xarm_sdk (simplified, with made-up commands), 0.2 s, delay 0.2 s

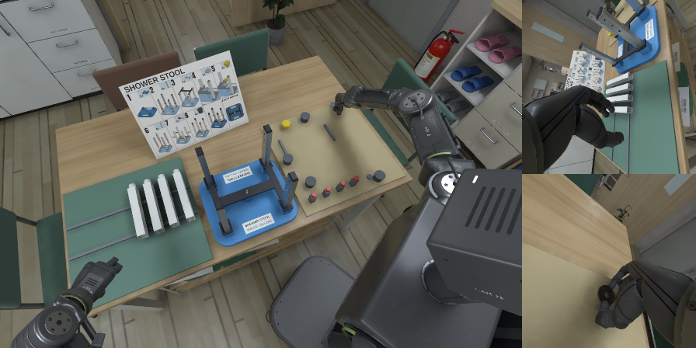R 497 -654 750, 0 0 -100, 64 -77 0, 15, tips 14 20 91, 14 57 92, 5 37 54, -8 34 49, -18 33 45. L 580 388 992, 33 11 -94, -28 96 1, 35, tips 13 -16 105, 20 -63 106, 5 -63 106, -8 -34 56, -18 -33 50. Base. Camera 254 223 1683, 28 -37 -88, -78 -63 2
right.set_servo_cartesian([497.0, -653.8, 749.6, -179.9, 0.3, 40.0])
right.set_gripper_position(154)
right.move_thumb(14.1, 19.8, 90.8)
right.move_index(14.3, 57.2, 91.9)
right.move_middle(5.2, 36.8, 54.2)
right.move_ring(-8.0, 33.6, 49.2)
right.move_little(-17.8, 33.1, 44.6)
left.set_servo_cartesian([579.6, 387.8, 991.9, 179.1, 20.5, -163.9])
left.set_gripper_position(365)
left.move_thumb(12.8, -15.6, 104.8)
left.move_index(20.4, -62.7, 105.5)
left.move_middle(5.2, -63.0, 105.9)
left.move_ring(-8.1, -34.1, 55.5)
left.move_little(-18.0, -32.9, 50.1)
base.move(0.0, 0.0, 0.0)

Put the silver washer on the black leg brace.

right.set_servo_cartesian([497.1, -653.4, 759.5, -179.9, 0.2, 40.0])
right.set_gripper_position(0)
right.move_thumb(13.8, 24.0, 88.7)
right.move_index(15.3, 50.8, 89.5)
right.move_middle(5.2, 37.8, 52.9)
right.move_ring(-8.0, 34.6, 47.8)
right.move_little(-17.8, 33.6, 43.5)
left.set_servo_cartesian([579.5, 388.1, 991.8, 179.2, 20.4, -163.9])
left.move_thumb(12.8, -15.7, 104.7)
left.move_ring(-8.1, -34.2, 55.3)
left.move_little(-17.8, -33.0, 49.3)
